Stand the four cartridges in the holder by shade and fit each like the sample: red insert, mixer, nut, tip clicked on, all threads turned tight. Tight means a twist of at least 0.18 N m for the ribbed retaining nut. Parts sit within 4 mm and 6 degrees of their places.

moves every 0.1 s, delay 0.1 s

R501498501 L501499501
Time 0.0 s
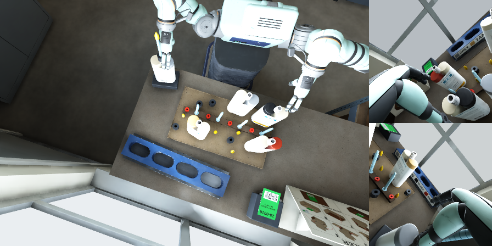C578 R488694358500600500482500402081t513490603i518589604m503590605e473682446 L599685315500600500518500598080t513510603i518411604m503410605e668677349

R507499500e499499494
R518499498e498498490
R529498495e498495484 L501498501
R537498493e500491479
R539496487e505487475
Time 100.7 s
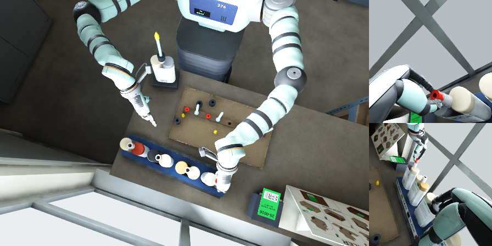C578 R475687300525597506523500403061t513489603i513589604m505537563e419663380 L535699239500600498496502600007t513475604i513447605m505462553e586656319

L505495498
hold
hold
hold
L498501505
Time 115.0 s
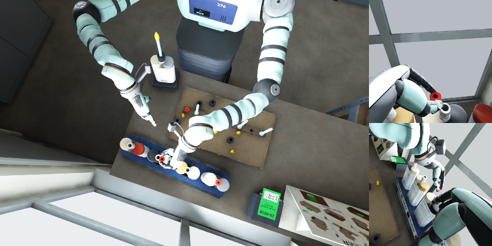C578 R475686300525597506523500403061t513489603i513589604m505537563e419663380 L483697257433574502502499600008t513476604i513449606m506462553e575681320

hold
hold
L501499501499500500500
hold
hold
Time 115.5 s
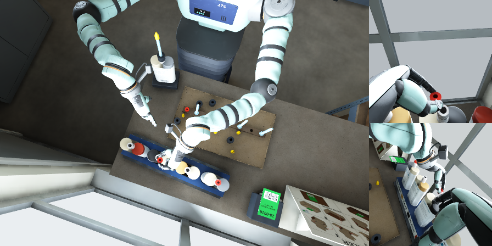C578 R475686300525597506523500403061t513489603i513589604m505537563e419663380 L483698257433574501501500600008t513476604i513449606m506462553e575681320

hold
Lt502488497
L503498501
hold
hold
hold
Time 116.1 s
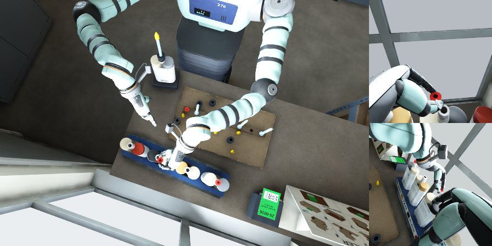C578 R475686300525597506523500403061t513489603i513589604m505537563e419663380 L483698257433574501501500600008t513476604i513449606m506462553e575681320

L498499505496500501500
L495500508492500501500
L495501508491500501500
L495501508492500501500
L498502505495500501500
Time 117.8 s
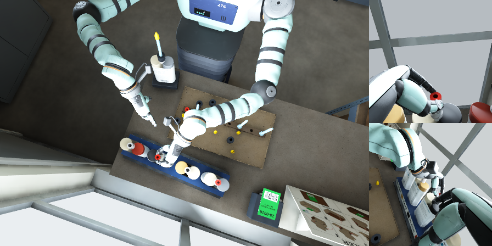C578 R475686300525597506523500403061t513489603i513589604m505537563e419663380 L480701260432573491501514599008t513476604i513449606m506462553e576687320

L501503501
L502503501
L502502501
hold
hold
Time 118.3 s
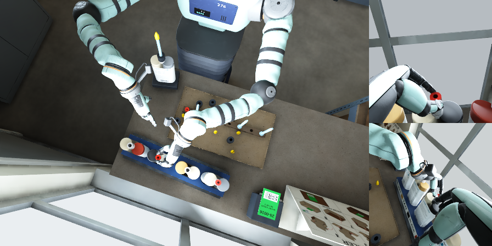C578 R475686300525597506523500403061t513489603i513589604m505537563e419663380 L480703260432573491501514599008t514477604i513449606m506462553e577688321

hold
R503503502500499500500t500510501i500495501 Lt501494499i501506499
R506508504500498499500t500516501i500489501 Lt500499500i500501500
R509513505500496499500t500515501i500489501 Lt500501500i500499500
R510516506500495500500t500512500i500487500 Lt500501500i500499500
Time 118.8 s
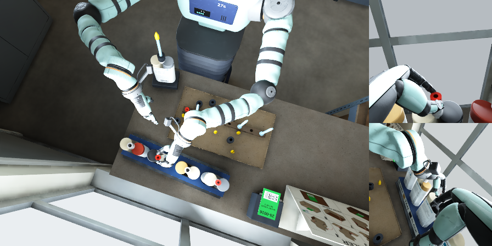C578 R477690301526596507526500404042t513503605i513579605m505537563e419666380 L480703260432573491501514599010t513478605i513448606m506462553e577688321

R512519507500494500500t500513500i500487500 Lt500502500i500498500
R514522508501492499500t500512500i500488500 L502497501t500503499i499497499
R515525509501490499500t500504500 L508490502t500507500i500491499m500501503
R516525509500489499500t500501500i500495500 L515484502t500504500i500492499m500502504
R516525509501489499500t500502500i500496500 L519484503500500499500t499501500i500495500m500501506
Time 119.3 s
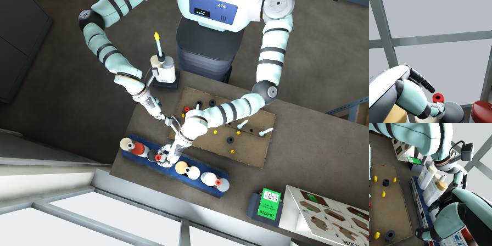C578 R483702305525596511540501408023t513515605i513564605m505536563e419672379 L482701260432573491501514599017t513483604i513442605m506463555e578687320

R515525509501488499500t500499500i500499500 L520489508501501498500m500500505
R515526509501488499500t500505499i500494499m500500499 L525500518501502495500t500499500m500499505
R515526509501488498500t500502500i500499500 L530511527500504492500t500499500
R515525509501487498500t500506499i500495499 L531519532500505489500e533503502
R515525509501487499500t500499500i500501500 L531523534500506486500
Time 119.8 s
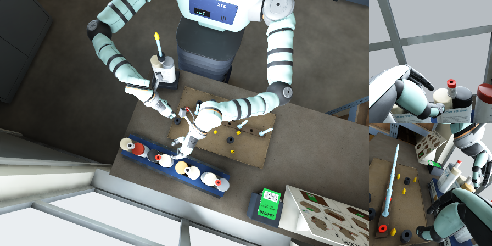C578 R492718310524595520562501421016t513519604i513559605m505536562e423685377 L497703271440580494507513599018t513482604i513439605m506463562e595688320

R514526509500488499500t500499500 L531525535500507484500
R514527509500488499500m500500501 L529526535500508484500
R514526509501489499500 L528527535499508483500
R514526509501490499500 L528528535499509483500
R513525509500491499500 L527529535500509483500
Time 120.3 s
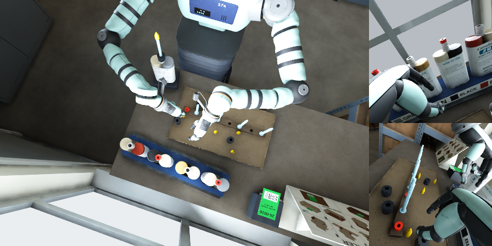C578 R500734315521594526577500437018t513518604i513560605m505536563e429696376 L514718289466594498525510596018t513482604i513439605m506463562e609689323

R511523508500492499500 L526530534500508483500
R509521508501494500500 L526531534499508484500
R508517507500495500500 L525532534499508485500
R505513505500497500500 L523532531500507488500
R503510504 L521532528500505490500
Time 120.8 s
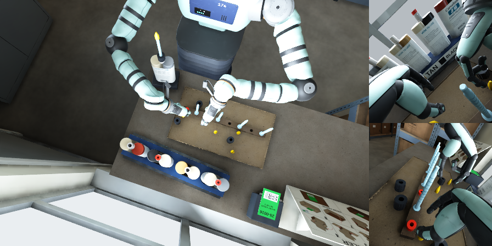C578 R504745318519594529584500446018t513518604i513560605m505536563e433703376 L528736307492600500540503592018t513482604i513439605m506463562e616692326

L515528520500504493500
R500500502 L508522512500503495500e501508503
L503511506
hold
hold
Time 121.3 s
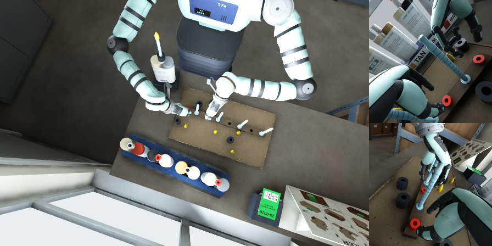C578 R504747319518594529584500446018t513518604i513560605m505536563e433704376 L533746313500600500544500590018t513482604i513439605m506463562e618696328

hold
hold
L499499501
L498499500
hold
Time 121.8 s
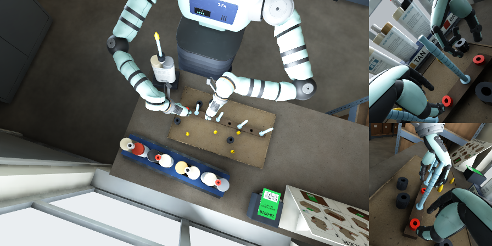C578 R504747319518594529584500446018t513518604i513560605m505536563e433704376 L533746313500600500544500590018t513482604i513439605m506463562e618696328

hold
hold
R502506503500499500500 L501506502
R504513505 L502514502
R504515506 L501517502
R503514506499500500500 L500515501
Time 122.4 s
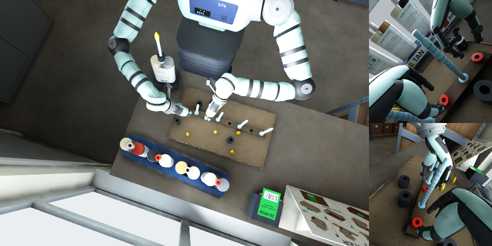C578 R505750319518594529584500446018t513518604i513560605m505536563e434706377 L533749313500600500544500590018t513482604i513439605m506463562e618698329

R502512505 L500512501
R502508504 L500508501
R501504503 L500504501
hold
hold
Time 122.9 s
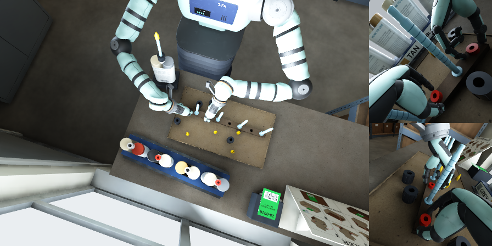C578 R506755321518594528584500446018t513518604i513560605m505536563e435709378 L533756313500600500544500590018t513482604i513439605m506463562e618702330

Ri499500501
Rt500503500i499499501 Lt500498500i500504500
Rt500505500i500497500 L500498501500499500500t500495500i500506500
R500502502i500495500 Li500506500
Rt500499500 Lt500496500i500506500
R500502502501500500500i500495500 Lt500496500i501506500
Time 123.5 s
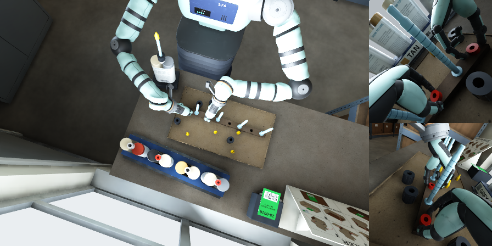C578 R506755321519594528584499446015t513520605i513559606m505536563e435709378 L533756313500600500543500590011t513478604i513444606m506463562e618702331

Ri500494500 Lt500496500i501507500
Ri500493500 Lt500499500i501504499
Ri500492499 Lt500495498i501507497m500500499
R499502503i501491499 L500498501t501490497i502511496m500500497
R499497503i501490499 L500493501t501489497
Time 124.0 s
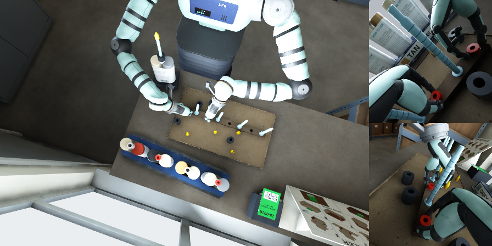C578 R507755321519594528584499446014t513519604i513555606m505536563e435709378 L533755313500600500543500590008t513476604i513447606m506463561e618702330

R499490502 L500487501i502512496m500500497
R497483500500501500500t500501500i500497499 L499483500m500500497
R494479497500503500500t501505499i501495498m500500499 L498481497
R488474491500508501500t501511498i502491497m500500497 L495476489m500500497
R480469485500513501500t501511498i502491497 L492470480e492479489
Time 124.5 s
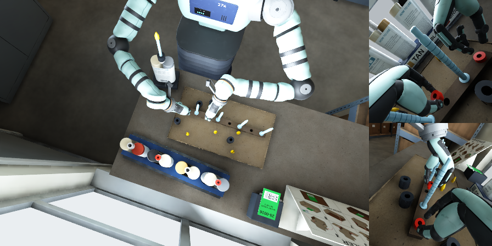C578 R505748320520594528582500443007t513522604i514546604m505536562e433706378 L532748312500600500543500590007t513476604i514448605m506463557e618699329

R473465479500518500500t499499501i499503502m500500501 L489466472500499500500e489476488
R469464476500523500500t499500502i499503503 L487464467m500500498
R468464475500526500500i499501502 L485463465499499500500
R468464475499528500500t500504500i500497499 L485463465
R467465475499529500500t500506500i500497499 L486464464500499500500m500499498
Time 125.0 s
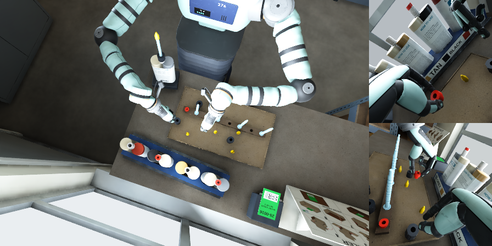C578 R489730307529594518553500415000t513527605i514544606m505536562e424694379 L526730294500600500542500591007t513476604i514448605m506463554e611687323

R467466474500530500500t500506500 L486465463500498501500
R467467474500531500500t500505500 L486466462
R467467474499531500500t500506500 L485467462499499500500
R466468473499530501500t500504499i500496499 L485467462499498500500
R466469473500529501500t500505498i501495498m500500498 L485468462
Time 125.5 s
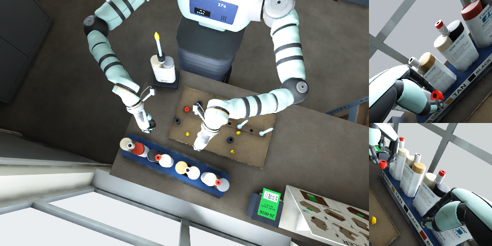C578 R469710289534594497493500400000t513534605i514543606m505536562e420677379 L517710270500600501539499592008t513476604i514448605m506462552e596675318

R466470473500527501500t500505498i501494498m500500497 L485469461499499500500
R467471473500524501500 L485471460
R469476474499520501500m500500497 L487476464498499500500
R473482477499515500500 L489483470
R482493485500509500500 L493494480
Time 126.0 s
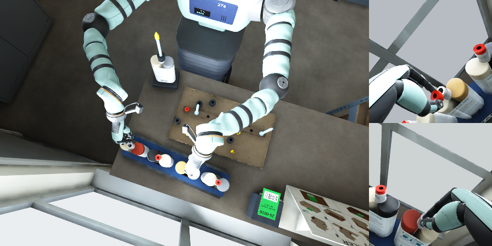C578 R451697273530594484453500412000t512534605i514542605m505537558e426668372 L509696250500600501538499592008t513476604i514448605m506462552e574666319

R491502493500505501500 L496502489499499500500t502490497i501510497
R497504498i501496498 L499503496
Rt501504498
Ri501496499
L502499502499500500500
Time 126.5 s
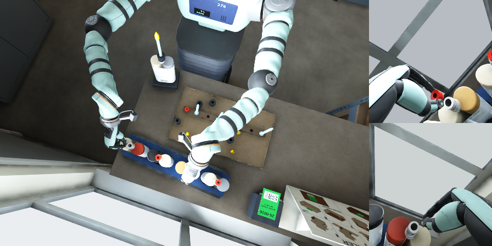C578 R448698271529594482449500414000t513534604i514543605m505536558e428668371 L508697246500600500537500593008t515475604i513448605m506462552e568666320

hold
Rt500504499
Ri500497499
R502498501 L502499503
L503499504
Ri501497499
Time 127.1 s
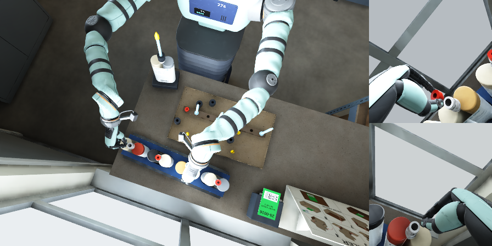C578 R449698271529594483449500414000t512533604i514542605m505536558e428668371 L508697246500600500537500593008t515475604i513448605m506462552e569666320

R501498501
hold
Rt500504498i500498499
Ri500499499
Rt500503499
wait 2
Ri500501500m500500501 Lt499490498i501511497
hold
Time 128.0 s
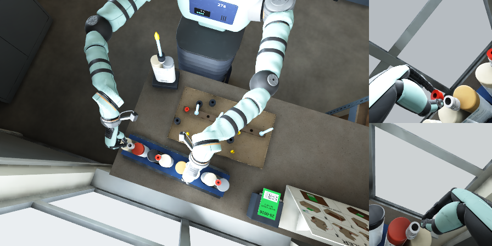C578 R449698271529594483449500414000t512532605i515540605m505536558e428668371 L508697247500600500537500593008t515475604i513448605m506462552e570666320

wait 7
Rt500503498i500502500
hold
Rt500504499i500501500
R503498503t500504499
R511499510500497500500t501499500i500507502m500500501
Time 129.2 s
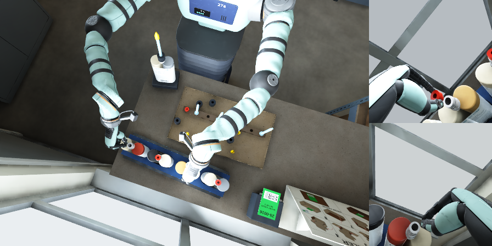C578 R449698271529594483449500414000t512531604i515540605m505536559e428668371 L508697247500600500537500593008t514475605i513448606m506462552e570666320

R521499518500493500500t500489500i498517502m500500503
R532500526500487500500t500484500i498524502m500500503
R539501532500483500500i498518500e488502512
R542503535500479500500t500493500i499510498m500500501
R543506536501475500500i500503497
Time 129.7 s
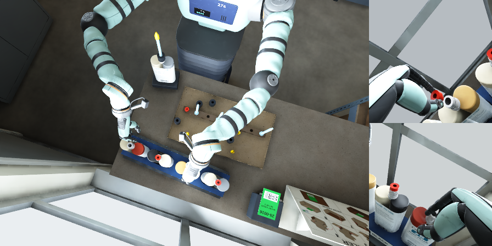C578 R461699282531594487465499406017t512518604i513559608m505536562e423669376 L508697247500600500537500593008t514475605i513448606m506462552e570666320

R544510536501473499500
R543514534501471499500t501501500
R541520533501470499500i499500500
R539525531501470499500i499499500
R536532528501471499500
